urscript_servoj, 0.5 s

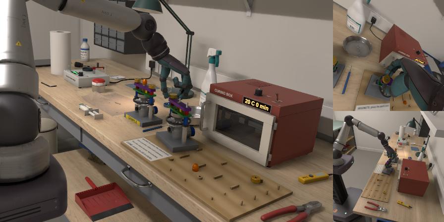R joints -69 41 -70 94 27 39 21, 585 147 160, -1 0 -100, 93 -36 -1, 31, tips 15 24 124, 24 70 125, 6 70 126, -10 40 66, -22 39 59. Torso joints 665. Base. Camera -97 -702 456, 58 75 -31, 80 -59 7
servoj([-1.2089, 0.7126, -1.2132, 1.6333, 0.4676, 0.6805, 0.3684])
rq_move(173)
set_thumb([0.015, 0.024, 0.124])
set_index([0.024, 0.070, 0.125])
set_middle([0.006, 0.070, 0.126])
set_ring([-0.010, 0.040, 0.066])
set_little([-0.022, 0.039, 0.059])
set_torso([0.665])
set_base([0.000, 0.000, 0.0000])

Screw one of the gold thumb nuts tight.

servoj([-0.8318, 0.4404, -0.7485, 1.6983, 0.6073, 0.5166, -0.4283])
set_thumb([0.014, 0.024, 0.124])
set_little([-0.021, 0.039, 0.059])
set_base([0.000, 0.000, 0.0001])
